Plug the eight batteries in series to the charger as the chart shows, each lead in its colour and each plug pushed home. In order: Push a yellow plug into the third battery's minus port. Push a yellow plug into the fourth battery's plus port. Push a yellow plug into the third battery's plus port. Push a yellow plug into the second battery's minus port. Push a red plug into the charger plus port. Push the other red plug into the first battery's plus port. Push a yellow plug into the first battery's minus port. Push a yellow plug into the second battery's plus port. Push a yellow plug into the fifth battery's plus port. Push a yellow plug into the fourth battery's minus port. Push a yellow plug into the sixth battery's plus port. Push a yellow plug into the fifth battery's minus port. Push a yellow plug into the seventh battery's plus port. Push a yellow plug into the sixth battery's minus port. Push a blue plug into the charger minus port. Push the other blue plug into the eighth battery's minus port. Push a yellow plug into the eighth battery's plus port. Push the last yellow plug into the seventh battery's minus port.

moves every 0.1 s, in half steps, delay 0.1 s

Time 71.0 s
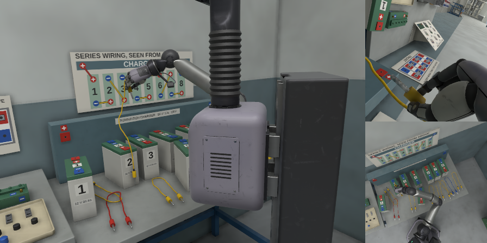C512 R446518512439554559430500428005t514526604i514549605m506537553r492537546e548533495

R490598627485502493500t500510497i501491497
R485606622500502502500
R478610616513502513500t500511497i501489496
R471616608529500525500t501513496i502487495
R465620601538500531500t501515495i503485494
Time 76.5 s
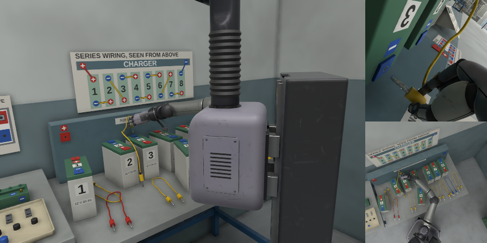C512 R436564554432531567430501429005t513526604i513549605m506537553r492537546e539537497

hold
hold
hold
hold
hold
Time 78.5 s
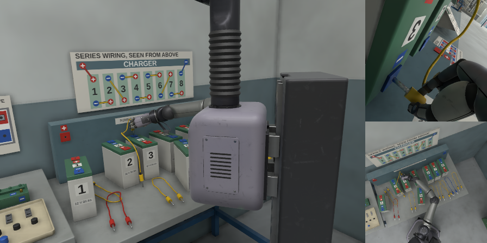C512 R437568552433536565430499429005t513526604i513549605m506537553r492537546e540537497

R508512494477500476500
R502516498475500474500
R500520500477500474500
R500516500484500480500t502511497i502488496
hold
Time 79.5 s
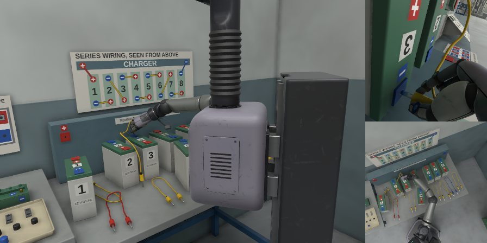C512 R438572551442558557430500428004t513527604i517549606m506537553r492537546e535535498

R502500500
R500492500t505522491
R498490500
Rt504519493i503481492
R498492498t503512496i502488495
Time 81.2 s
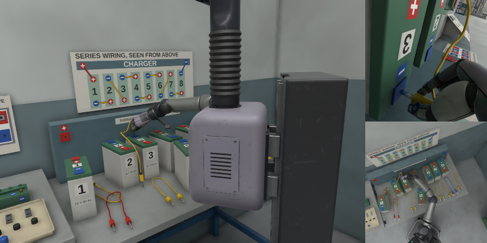C512 R438572551442558557430500429005t513526604i513549605m506537553r492537546e535535498

R500520498t503515495i502487495
R500518500t503517494i503485494
Rt503519493i503483493
Rt504521492i504480491
R500504498t504523491i504478490
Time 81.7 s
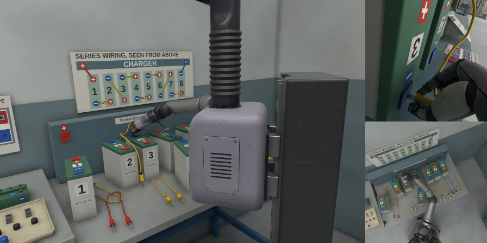C512 R438574551442558557430500428004t513526604i513549605m506537553r492537546e535536498

hold
hold
R500500498497500497500t503518494i503484493
R500498500495500495500t501506498i501494498
R500492500492500490500t500499500i500501500
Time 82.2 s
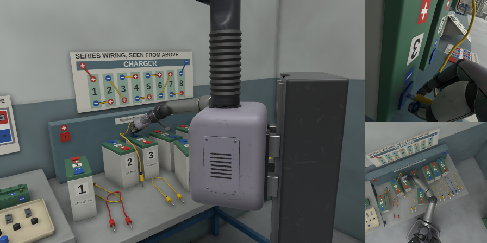C512 R438574551442559556430499428005t513526604i513549605m506537553r492537546e535536498

R500484500489500487500t500498500i500502500
R500460500487500485500t500497500i500503500e477492503
R500440500487500487500t500496500i500504500
R500446500490500490500t500496500i500505500m500501503r500499504
Rt500498500m500499504r500497505
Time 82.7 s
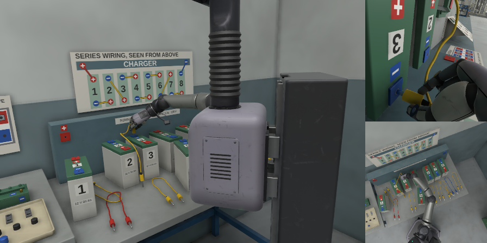C512 R439569551447568551430500428011t513522604i513553605m506538553r492537547e532534498

Ri500503500m500500505r500498506
R500494498m500500505r500499505
Rm500500505r500500504
Rm500500502
Rt500504500i500497500m500499503
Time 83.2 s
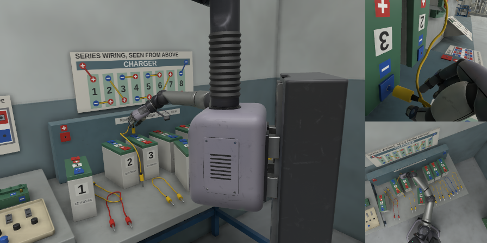C512 R439566552449570550430500428014t513521604i513557605m506537561r492534555e530533498

R498496498497502495500i500496500
R498496498492502492500t500504500i500496500
R497496497490502490500t500504500i500496500
R498496498490500490500i500496500
R498498500490500490500t500503500i500495500
R498498500490500490500t499503500i500495500
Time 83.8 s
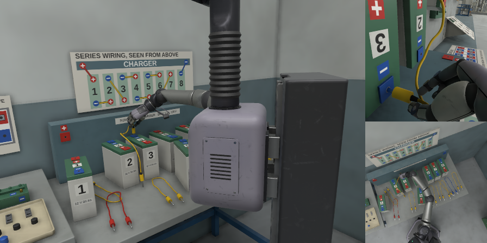C512 R438566551452574547430500429005t513526604i513552605m506536562r492534555e527532498

R498502500490500490500t499504500
R498504498
R500508498t500501500i500498500
R501514496498500498500t501505498i501493498m500500499r500500499
R500518498t502509497i502489496m500500497r500500497
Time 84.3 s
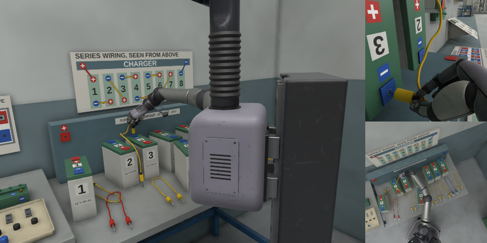C512 R438567552457580542430500429000t512530604i513548606m506536562r492534555e522531497

R500522498
R502528498t502511497i502489496m500500497
R502532500m500500497r500500498
R502534500r500500498
R502538502m500500497r500500498
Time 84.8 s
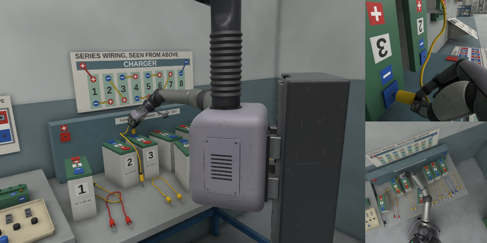C512 R438568551456579542430499429000t510530604i514545605m506536559r492534552e522532498

hold
Ri502490496m500500497r500500498
hold
hold
R502506500m500500499r500501499
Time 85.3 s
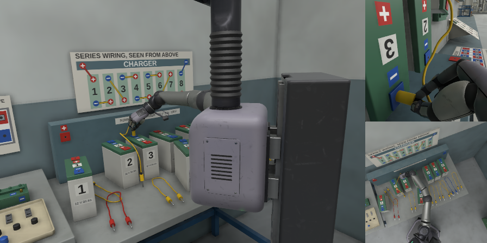C512 R438571551456579542430499429000t510529604i514544605m506536555r492534549e522532498

R502492498t503504498i500499499m500500501r500500501
R510466490t502491500i499513501m500498503r500499505
R521440478t502483500i499521500m499501505r500499507
R535422446495504505500t501482500i499521500m500500504
R548430416487508511500t500488500i499513500m500500503
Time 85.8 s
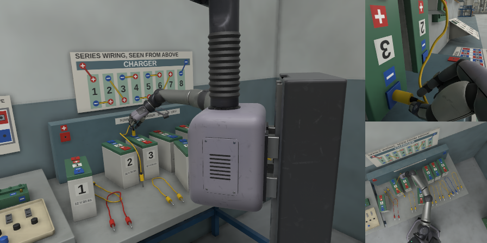C512 R439567550457580542430500429009t512523604i513554606m506535557r492533553e525531498

R552460391476514517500t500495500i500505500m500500504
R551492376471518518500e630554480
R543518366473522510500e617552473
R538536361478522499500e597542469
R529552363490524481500
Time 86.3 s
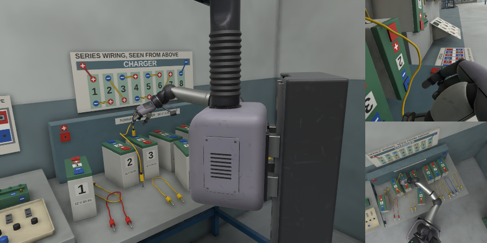C512 R449560530454582535424485437028t512512604i513567605m505536562r492534555e548538495

R523564370500524465500
R514570384507524461500
R508572403506522464500
R504560427504518474500
R503546449501514486500
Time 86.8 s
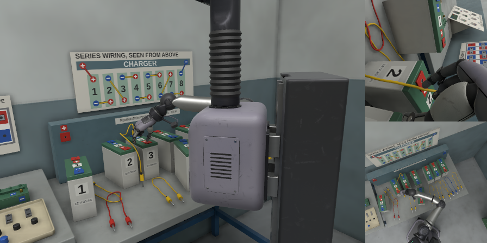C512 R454573506477589540413500451028t512512604i513567605m505536562r492534555e556540493

R503528470
hold
hold
hold
R498500498
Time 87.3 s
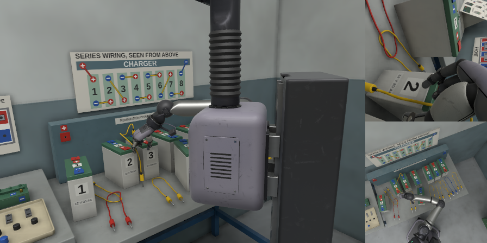C512 R455579500485590542410505457028t512512604i513567605m505536562r492534555e555540493

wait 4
R500500500
hold
hold
hold
R503518497503494503500
R505540495508488508500
R510568492515480514500
R514588491520476519500
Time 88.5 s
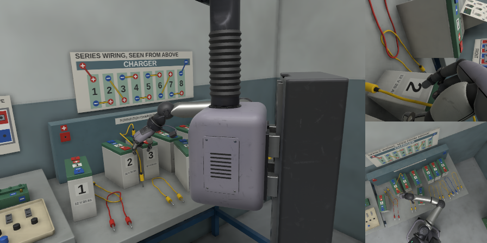C512 R455582500483589543411505454028t512512604i513567605m505536562r492534555e556540493

R517594489520478519500
R514590491515482516500
R508572492510488510500
R505554495
R501532496
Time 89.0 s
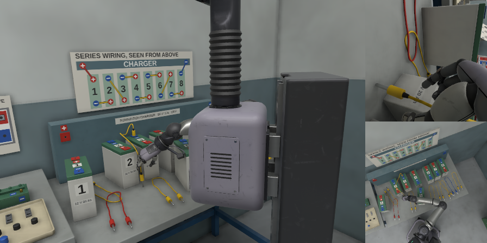C512 R457599499467581549418501443028t512512604i513567605m505536562r492534555e561542490

hold
hold
hold
hold
R490498508t500505500i500496500
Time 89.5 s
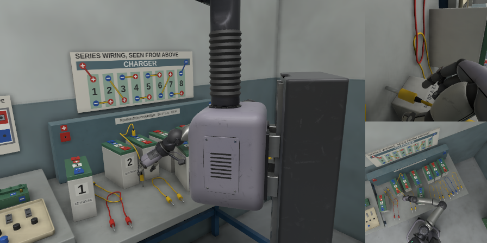C512 R457603499466580549418501442028t512512604i513567605m505536562r492534555e560542491

R484500517i500495500
R481502518t500505500
R485504513t500504500i500495500
R490508506t500504500i500496500
R495512503
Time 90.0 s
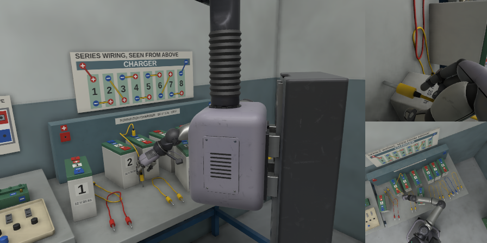C512 R455604501466580549418501442019t513517604i513561605m505536562r492534555e557541492

R498516500t500507499i500492499m500500498r500500498
R500518498t500501500i500498500m500501500r500501500
R500518498t500505499i500494499m500500499r500500499
R500516500t500498500i500503500m500500501r500500501
R498512500
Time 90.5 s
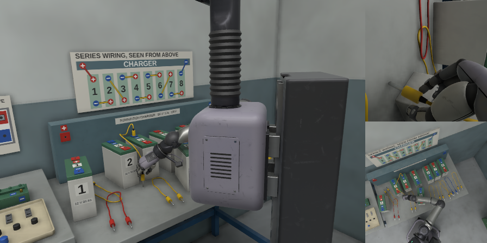C512 R455607502466580549418501442011t513522604i513555605m505537561r492534555e556541493

R498510498
hold
hold
hold
hold
R497498495t500504500i500496500
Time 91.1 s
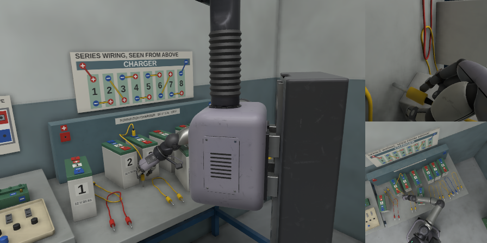C512 R455609502466580549418501442015t513520604i513559605m505537562r492534555e555541493

R496496491500498500500
hold
Rt500503500i500496500
Rt500503500i500496500
Ri500496500
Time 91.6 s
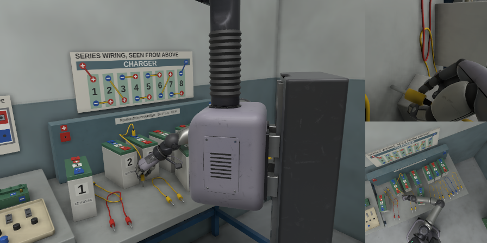C512 R454608501465580549419501442008t513525604i513554605m505536562r492534555e555541493

R498498498t500503500i500496500
R498494498t500499500i500499500
R498488498t501505499i501494498m500500499r500500499
R498480498t501511497i502489496m500500497r500500497
R500462498t501515495i502486495
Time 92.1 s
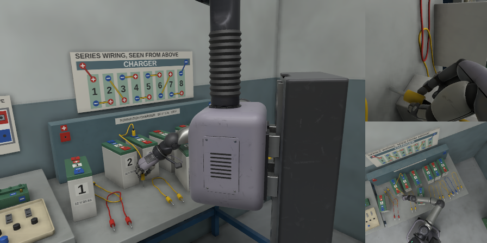C512 R454607501465580549419501441006t513526604i513551605m505537562r492534555e555541493

R500446498m500500497
R501430496t501515495i502487495m500500497r500500498
R499426496i502486495r500500498
R499434496m500500497r500500498
R500450498r500500498
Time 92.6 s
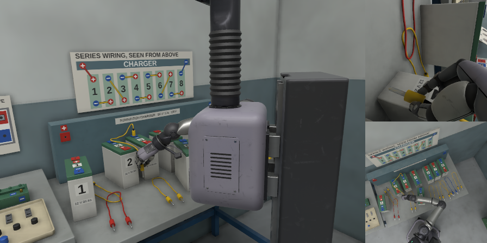C512 R454596500465580549419501442004t512527604i513550605m505537557r492534551e558541491

R498468498
Rm500500498r500501498
hold
R500498498
Rm500501498r500501498
hold
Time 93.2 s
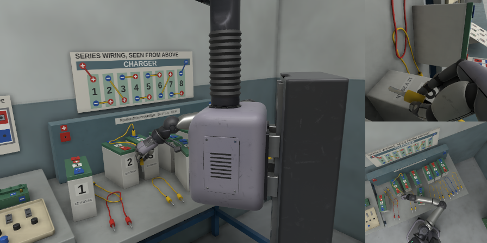C512 R454591500465580549419501441004t512527604i513550605m506537554r492535548e560542491

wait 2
R505486503502502500500
R512470511502504500500
R524442522504508501500
R534420532504510501500
R544398549505514503500
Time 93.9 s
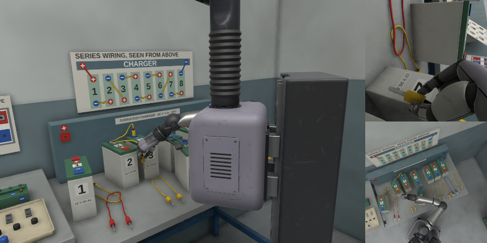C512 R456587502466579550418501443004t512527604i513550605m506538553r492536547e562542490

R549386564507518504500
R548386585509520504500
R542392604509522504500
R534406621507522504500
R525420633507522504500
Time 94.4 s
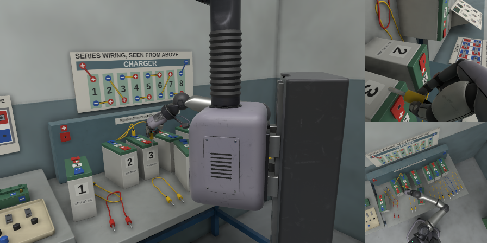C512 R465566516471576558412502453004t512527604i513550605m506538553r492536547e568544486

R517438643507520504500
R507456651509520504500t503514495r500501500
R496476655509520504500
R488496653509518504500
R483522636507516504500
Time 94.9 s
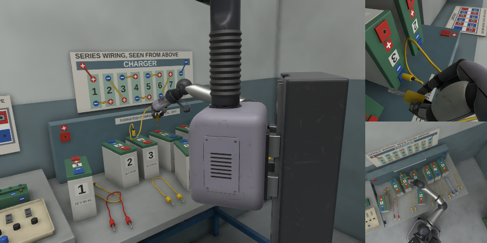C512 R469554546477573565406501466004t513527604i513550605m506538553r492536547e560541491

R481544612505512503500
R482554578506508501500
R485550548
R491534523
R496518509
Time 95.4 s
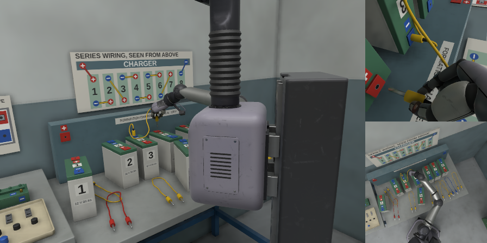C512 R465561567481570569404500473004t513528604i513550605m506538553r492537547e549537495

hold
hold
hold
hold
R499504496496500499500
R499508496494500499500
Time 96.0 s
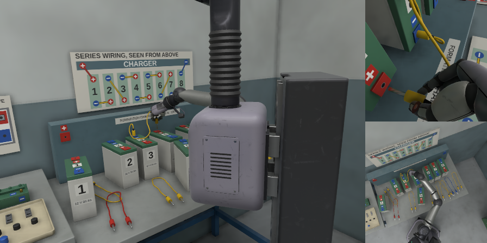C512 R465564569481570569404500473004t513528604i513550605m506538553r492537547e548537495

R499514496494500499500
R498518498
R500518498
R500516498
R501516496
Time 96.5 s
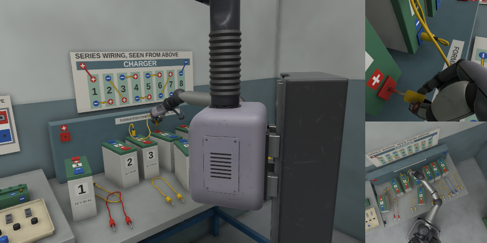C512 R465567568482572567404500473004t513528604i513550605m506538553r492537547e548537496

R501518496
R500522498
R500522498
R500520498
hold
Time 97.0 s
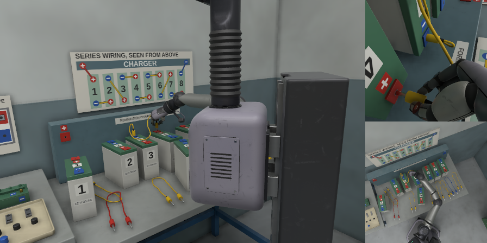C512 R465570568481571567404499473004t512528604i513550605m506538553r492537547e548537495

R500512500
hold
hold
hold
R500504498497500497500t502512496i502487495m500500501r500499501
R500502500493500496500t502505499i501495498m500500502r500498504
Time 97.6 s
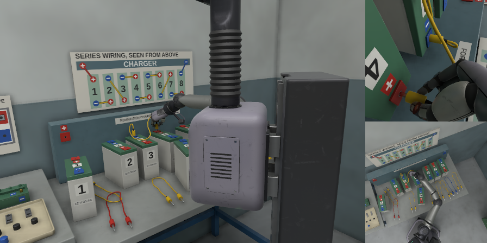C512 R465571568481571567404500473004t511528604i513550605m506538553r492537547e548538495

R498496502491500496500t502496501i500504500m500500505r500498506
R498488502490500498500t502493501i500507500m500499505r500500506
R498474502490500498500t502493501i500507500r500499505
R498462500490500498500m500500502r500499504
R498466498t500498500i500501500m500500502r500499504
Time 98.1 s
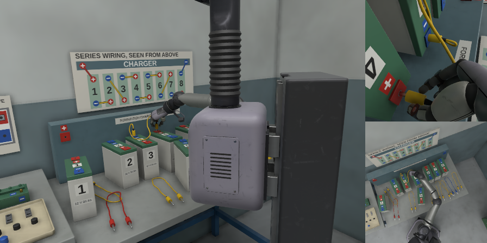C512 R465570569482575563404500473012t513523604i513557605m506537558r492535553e546537496

hold
R498488498498500500500m500499503
hold
Rm500500502
hold
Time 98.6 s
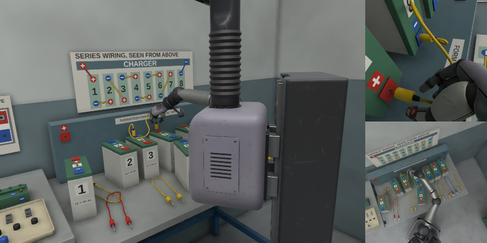C512 R465566569483578561404500473014t513521604i513558605m506536561r492533557e544536496

Rt500504500i500497500r500500499
R497496497498500498500t500505500i500496500
R496496499495500497500
R496496499493500496500t500504500i500496500
R498496500490500498500t500504500i500496500
R498496498490500498500t500504500i500496500
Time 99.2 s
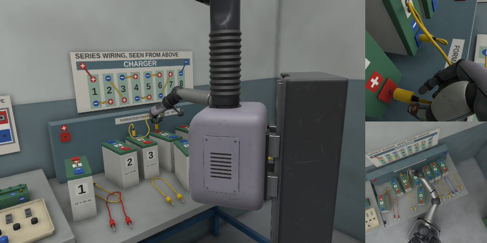C512 R464566569484579559404500473007t513526604i513554605m506537562r492533556e543535497

R498496498492500498500t499504500i500496500
R498500498494500499500t499504500i500496500
R498502498t500502499i500498499r500501500
R500508498496500499500t501507498i501493498m500500498r500501498
R500514498t502512496i502490496m500500497r500500497
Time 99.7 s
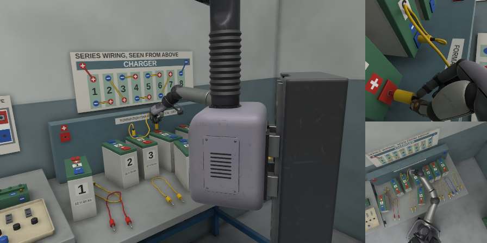C512 R464566569485582555404500473000t512530605i513548605m506537562r492533556e540534497

R500518498
R500522498m500500497r500500498
R500528500m500500497r500500498
R502532502r500500498
R502534502m500500497r500500498
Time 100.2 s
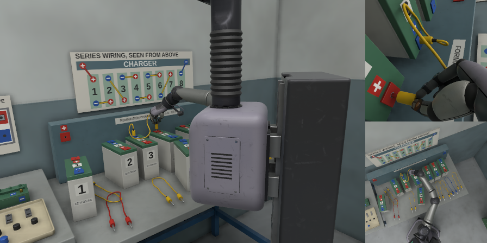C512 R464568568484583554404499473000t510532604i514546604m506537558r492534552e540534497

R500536502t503506499i500495499r500500498
R499534504
hold
Rt504507498m500500501r500501500
hold
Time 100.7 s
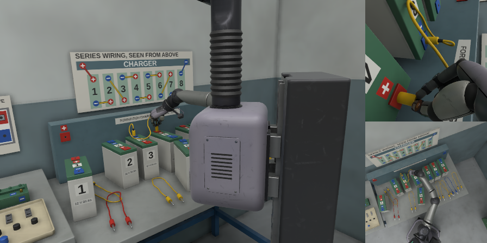C512 R464571568484583554404499473000t510531604i514546605m506537555r492534550e541535497

hold
R500502502t503505499i500497499
R500486498t503496500i500507500m500500502r500500502
R504454484t503485501i499517501r500499505
R512426466498500498500t502481500i499520501m500498504
R532414429493500494500r500499505
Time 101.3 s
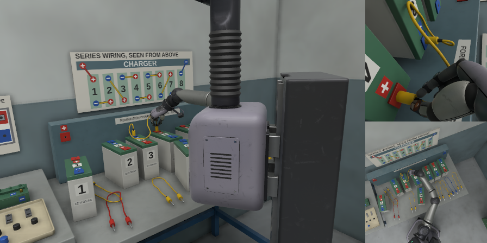C512 R465569568485583553404500473004t512527604i513551605m506537557r492534552e541535497

R558426400484498488500m499500504
R580454383471496481500r500500501
R592478373462494477500e571526475
R600492369460494477500e572524471
R603498363466494480500e581528461
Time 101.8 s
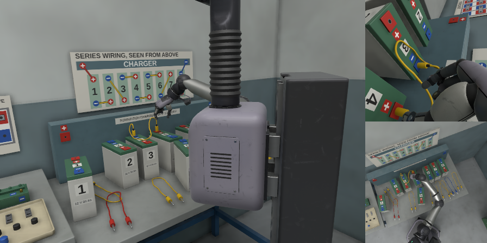C512 R475557549491590542404504471027t513512604i513566606m505536562r492533556e553539494

R606500360478494489500e595546444
R606502358492494498500
R607504356508492510500
R607504354517492516500
R605504356519492517500
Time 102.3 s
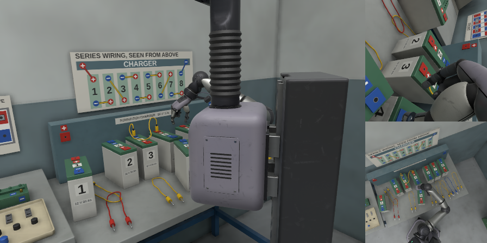C512 R497557522494595531406505467027t513512604i513566606m505536562r492534556e573548482

R597506362513492513500
R580506383
R562504407501494504500e505578425
R540502439498496502500e477574468
R520502468e473556494
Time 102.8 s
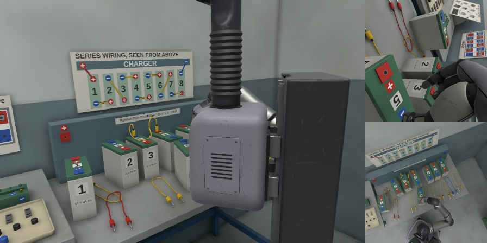C512 R515557497485590540407500463027t513512604i513566606m505536562r492534556e587564457

Re483526502
hold
hold
hold
hold
